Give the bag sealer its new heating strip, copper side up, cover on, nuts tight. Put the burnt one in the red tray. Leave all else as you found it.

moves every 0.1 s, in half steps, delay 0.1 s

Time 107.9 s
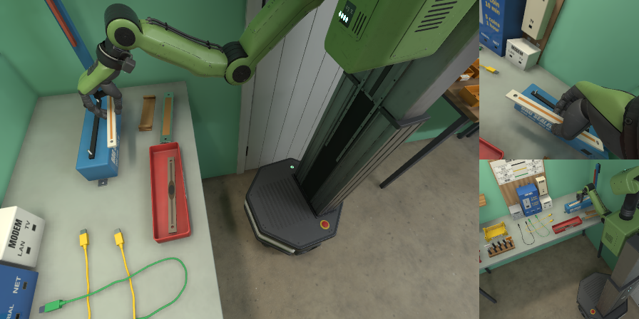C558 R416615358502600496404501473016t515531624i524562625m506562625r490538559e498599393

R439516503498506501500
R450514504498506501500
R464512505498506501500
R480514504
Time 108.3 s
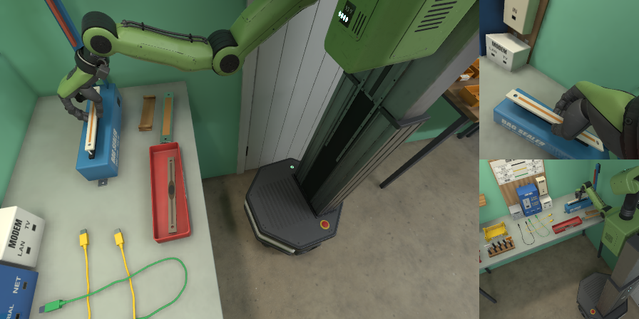C558 R403619358501600495403500477016t515531624i524562625m506562625r490538559e491592392

R490512504
R497508503
hold
R500502500
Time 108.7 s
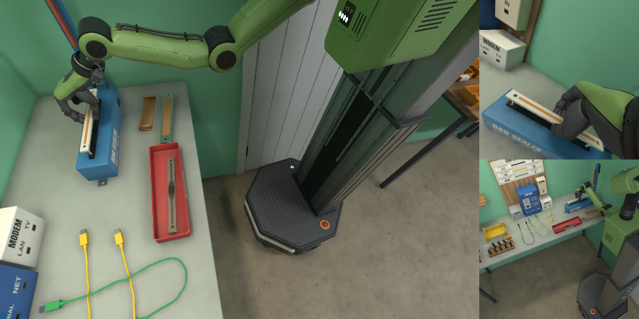C558 R400621358501600495402500479016t515531624i524562625m506562625r490538559e489590393

hold
hold
R502504499
R502508499
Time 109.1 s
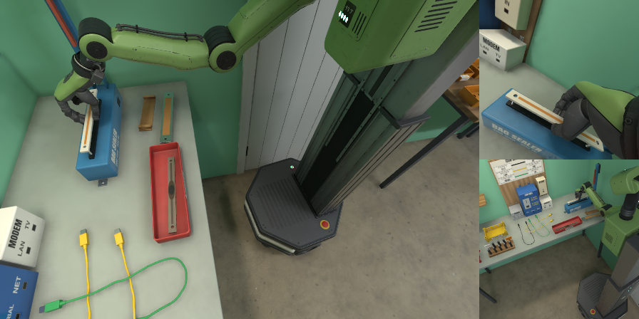C558 R400622358501600495402500479016t515531624i524562625m506562625r490538559e489590393

R502510499
R500510500
R500508500
R500506500
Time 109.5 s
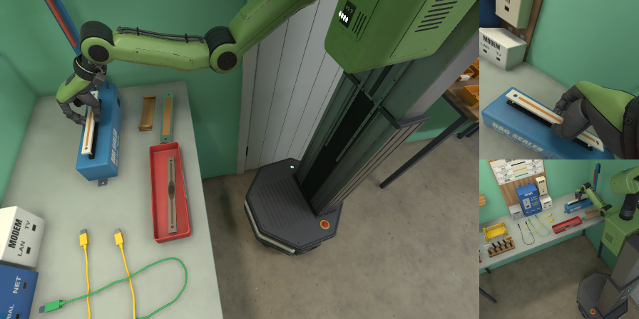C558 R400624358501600495402500479016t515531624i524562625m506562625r490538559e490591393

hold
hold
hold
hold
R500504500
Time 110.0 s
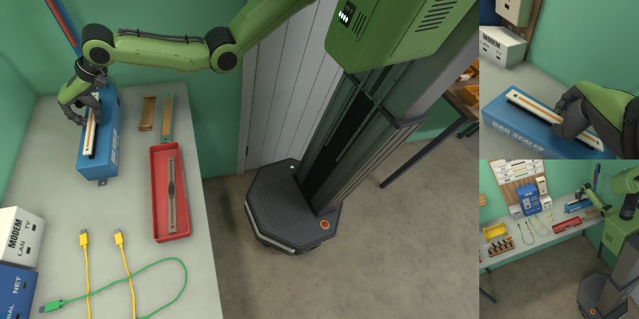C558 R400625358501600495402500479016t515531624i524562625m506562625r490538559e490591393

R500510500
R502514499
R502512499
R500512500502500499500
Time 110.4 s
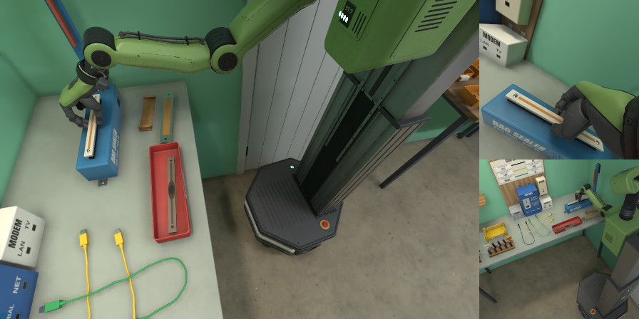C558 R400627358501600495402500479016t515531624i524562625m506562625r490538559e490591393

R500510500
R500504500
hold
hold
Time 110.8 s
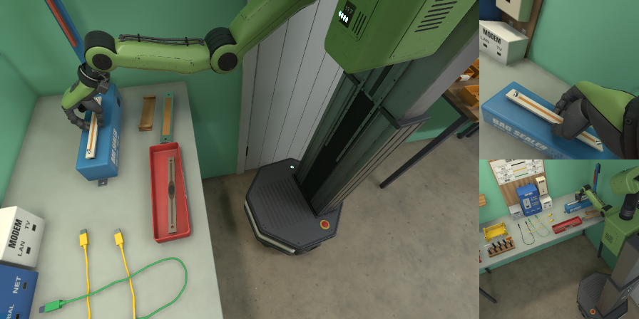C558 R400629358501600495402500479016t515531624i524562625m506562625r490538559e490591393

R500500500500500500500t501507498i500497499m500497498
Rt500502500i500499500m500499500
Rt500499500i500501500m500501500
Rt500498500i500502500m500502500
Rt500497500i500504500m500503500
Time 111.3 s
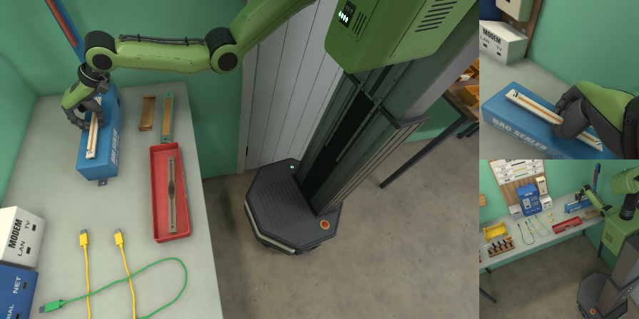C558 R400629358501600495402500479018t514529624i524563626m507563625r490538559e490591393

Rt500496500i500505500m500504500
Rt500488500i500512500m500512500r500501503
Ri500511500m500512500r500501504
Rr500501504
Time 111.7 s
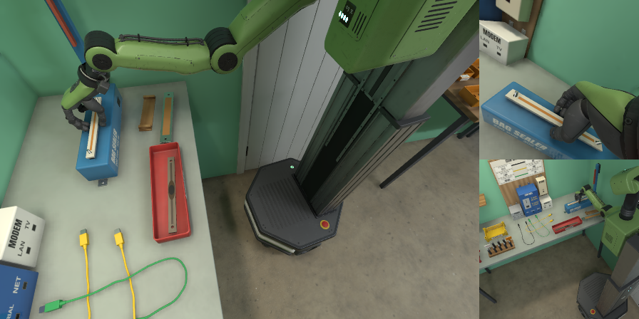C558 R400629358501600495402500479035t514521624i524572626m507572625r490538560e490591393

Rr500502504
Ri500501500
Rr500501502
R502498499r500500501
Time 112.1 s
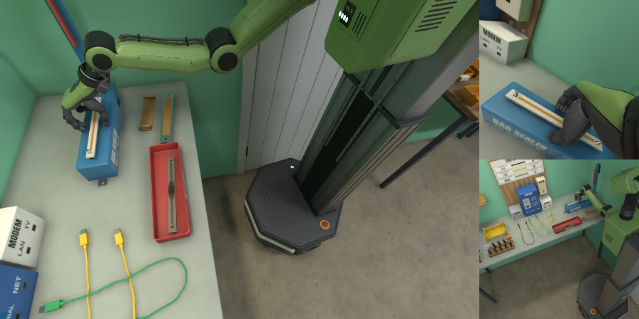C558 R400629358501600495402500479046t514517624i524577626m507578625r490540565e490591393

R503490500r500500501
R503480500
R507470505
R514464509
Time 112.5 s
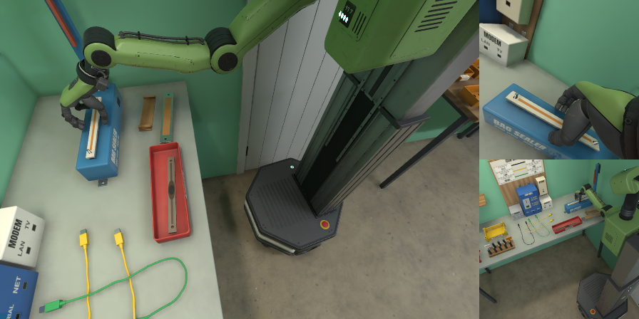C558 R400626358501600495402500479046t514516624i524577626m507578625r490540566e490591393

R524464519500502500500
R534468526500504500500
R546482534500506500500
R556494539502508499500
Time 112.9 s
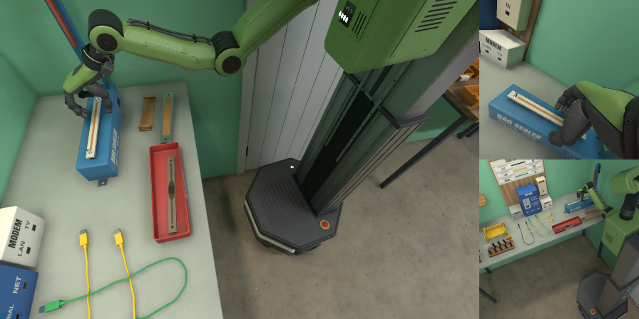C558 R406618363500600496402500481046t514516624i524577626m507578625r490540566e493595395

R566500545502510499500
R575500549500510500500
R580508549502510499500
R582516548502510499500
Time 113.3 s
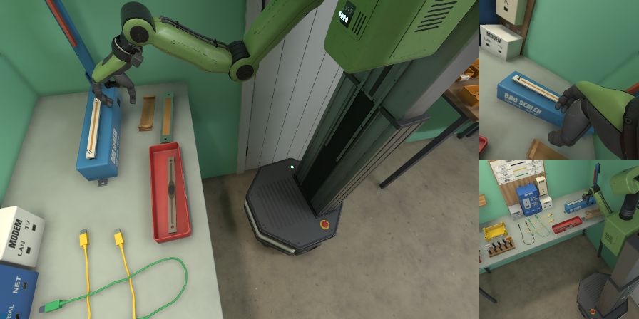C558 R421618373500600496401499488046t514516624i524577626m507578625r490540566e502605403

R577536542502508499500
R569552536
R552562529502502499500
R537562521
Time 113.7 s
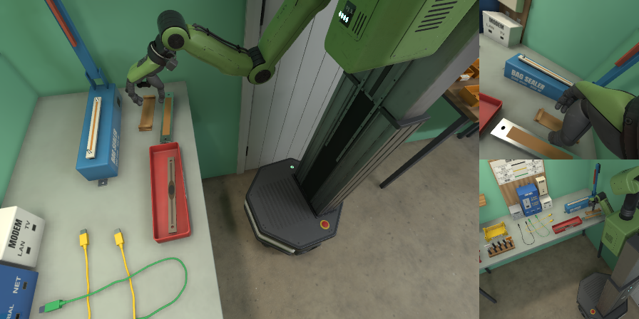C558 R437627382500600497400500493046t514516624i524577626m507578625r490540566e517614412

R527554516
R521544511500500500500
R514532507
R507522505
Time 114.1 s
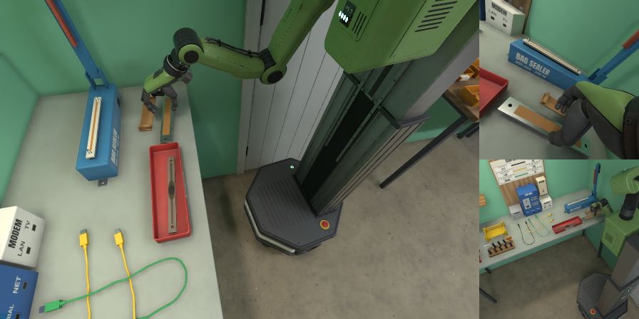C558 R442638385500600497400500493046t514516624i524577626m507578625r490540566e527618417

R501512502
hold
hold
hold
R502508499
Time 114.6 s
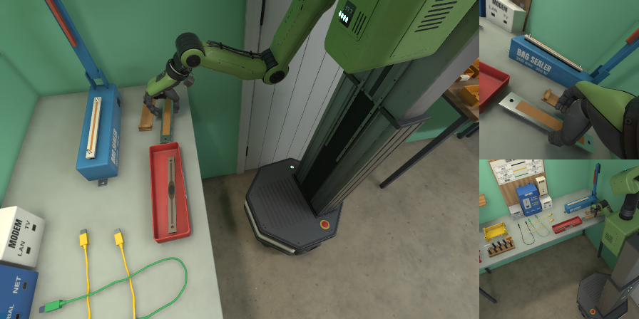C558 R443640385500600497400500493046t514516624i524577626m507578625r490540566e529619418

R502518499
R502522499
R502520499500500500500
R500512500
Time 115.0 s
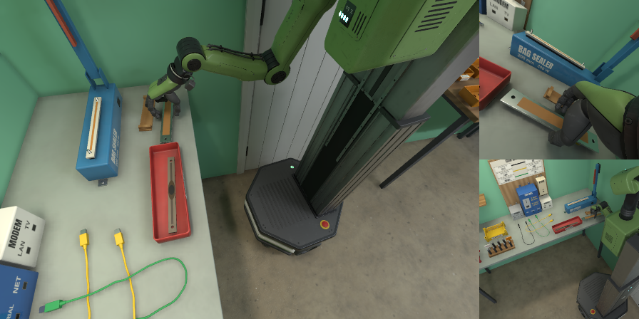C558 R443644385500600496400500493046t514516624i524577626m507578625r490540566e530619418

R500504500
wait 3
Rt501504500i500495500m500496500
Rt501505500m500495500
Ri500494500m500495500
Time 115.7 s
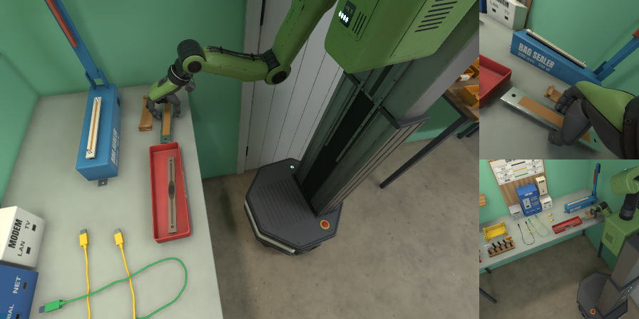C558 R443645385500600496400500493042t515518624i524574626m507576625r490540566e531620419

Rt500504500i500495500m500495500
Rt500503500m500495500
Rt500503500
Rt499500500m500499500
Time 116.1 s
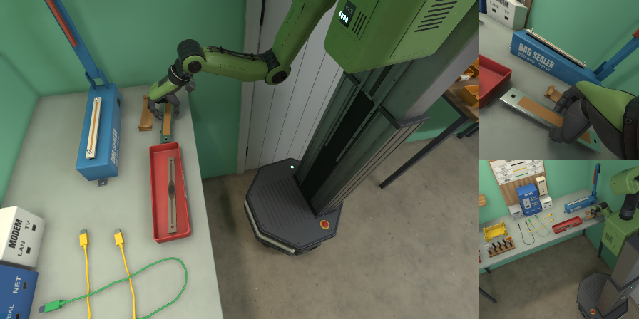C558 R443645385500600496400500493032t515522624i524569626m507570625r490540566e531620419

Rt502522494i498488497m499490496r500500499
Rt505542482i497478492m499481491r500500497
Rt506547477i497475490m499477489
Rt505540482i497478492m499481491r500500497
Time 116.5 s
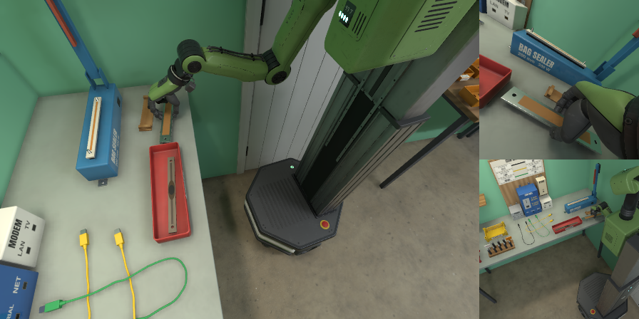C558 R443645385500600496400500493028t515525624i524567625m507568625r490540564e531620419

R502498499t504537485i497479493m498481493r500500497
R500496500t503530490i497483495m498485495
R500492500t502522494i499487497m499489497r500500497
R500490500t501515497i499491498m500492498
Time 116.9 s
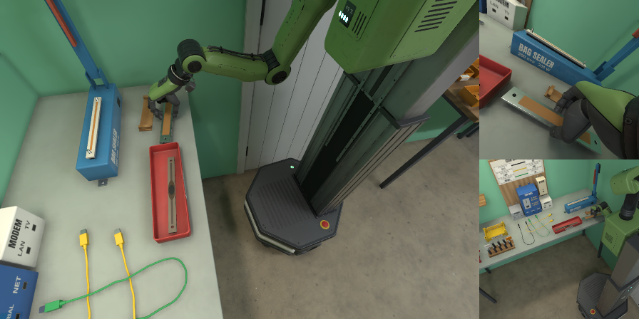C558 R443644385500600496400500493028t515525624i524567625m506568625r490540561e531620419

Rt501511497i499493498m500495498r500501497
Rt501509498i499495499m500496499
Rt501507499i500496499m500498499r500501498
R500498500t501506499i500497499r500502499
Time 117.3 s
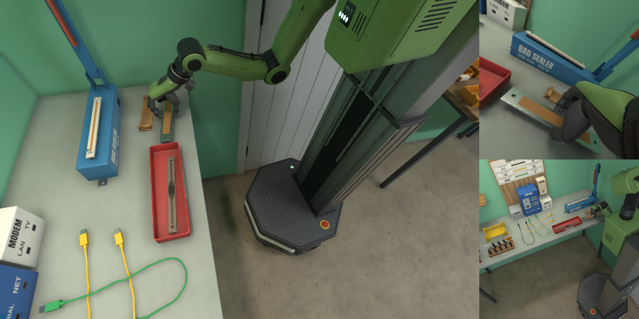C558 R443643385500600497400500493030t515523624i523567626m506568625r490541558e530619419

Rt501508499i500496499m500497499
Rt501509498
Rr500495502
hold
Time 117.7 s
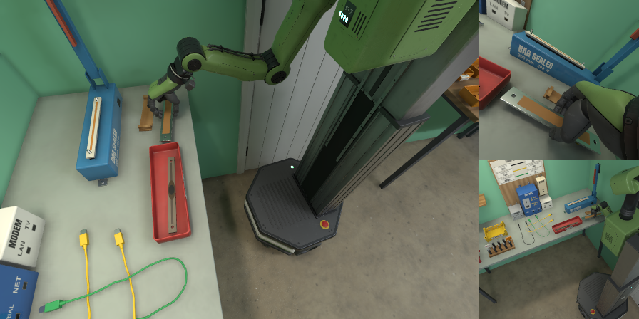C558 R443643385500600497400500493030t515523624i524567626m507568625r490543557e530619419

hold
hold
Ri499495499
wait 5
R499488498
R496478495
